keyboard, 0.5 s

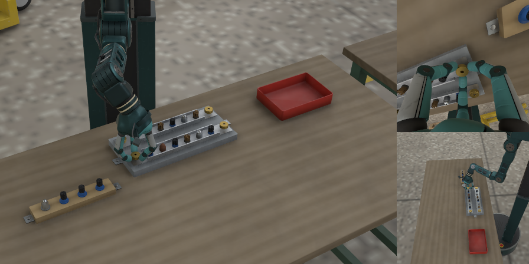R -129 1183 1369, 0 100 1, -93 -1 36, 24, tips 0 -21 152, 17 10 151, -18 10 151. Base. Camera 1229, 2 63 78, 100 -4 0

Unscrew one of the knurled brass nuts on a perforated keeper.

> e38 thumb 0 -3 1 index -2 -1 1 middle 1 -1 1
